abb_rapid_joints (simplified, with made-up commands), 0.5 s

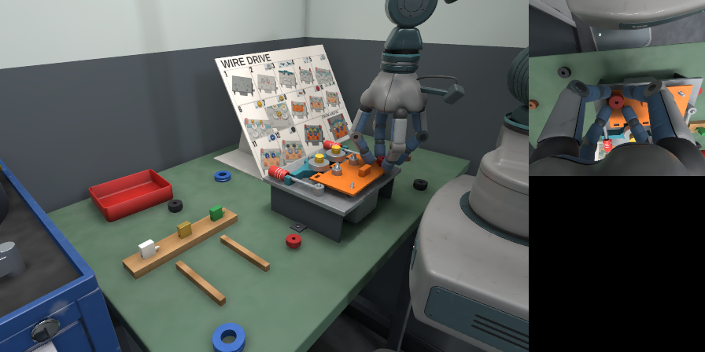R joints 91 -112 -8 139 0 50 -10, 281 -77 110, 0 0 -100, 85 53 0, 34, tips 0 -26 157, 26 0 158, 0 26 157, -26 0 157. Torso joints 573. Base. Camera 133 524 364, 52 -72 -45, -82 -58 -1
MoveAbsJ [90.7,-112.4,-8.3,138.6,0.0,49.6,-10.2], v10, fine, tool0;
g_MoveTo 33.8;
Set_thumb [0.0,-26.4,157.2];
Set_index [26.1,0.0,157.7];
Set_middle [0.0,26.4,157.2];
Set_ring [-26.3,0.0,157.4];
Set_torso [573.2];
Set_base [0.0,0.0,0.0];

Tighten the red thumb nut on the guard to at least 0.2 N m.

MoveAbsJ [90.4,-111.9,-8.3,138.6,-0.3,49.8,-78.0], v10, fine, tool0;
g_MoveTo 33.7;
Set_thumb [0.0,-26.0,157.2];
Set_index [26.0,0.0,157.8];
Set_middle [0.0,25.6,157.5];
Set_ring [-26.0,0.0,157.4];
